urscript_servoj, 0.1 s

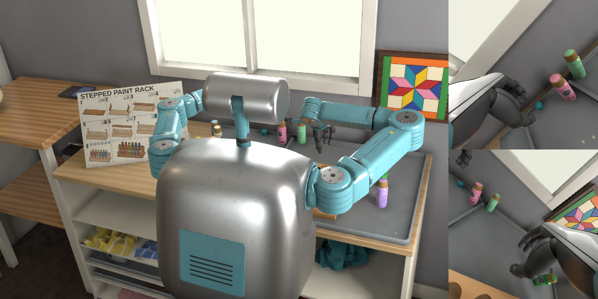R joints 113 31 -92 117 58 -93 95, 544 -101 161, 5 -1 -100, 98 -17 5, 39, tips 15 20 124, 24 74 125, 6 75 125. L joints 101 32 -86 69 60 -58 41, 741 213 122, 9 1 -100, -100 5 -9, 33, tips 15 -23 125, 24 -71 125, 7 -71 125. Torso joints 177. Base. Camera -887 -479 1082, 75 40 -53, 41 -91 -10
servoj([1.9712, 0.5404, -1.6060, 2.0445, 1.0055, -1.6224, 1.6608]) # right
rq_move(151) # right
set_thumb([0.015, 0.020, 0.124]) # right
set_index([0.024, 0.074, 0.125]) # right
set_middle([0.006, 0.075, 0.125]) # right
servoj([1.7712, 0.5557, -1.4934, 1.2024, 1.0429, -1.0162, 0.7189]) # left
rq_move(168) # left
set_thumb([0.015, -0.023, 0.125]) # left
set_index([0.024, -0.071, 0.125]) # left
set_middle([0.007, -0.071, 0.125]) # left
set_torso([0.177])
set_base([0.000, 0.000, 0.0000])

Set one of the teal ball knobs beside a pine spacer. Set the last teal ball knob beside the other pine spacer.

servoj([1.9406, 0.6409, -1.6344, 1.9952, 0.9407, -1.5495, 1.5832]) # right
rq_move(157) # right
set_thumb([0.015, 0.021, 0.124]) # right
set_index([0.024, 0.073, 0.125]) # right
set_middle([0.006, 0.073, 0.125]) # right
servoj([1.7505, 0.4330, -1.5383, 1.0226, 0.9477, -0.9934, 0.8735]) # left
set_torso([0.178])
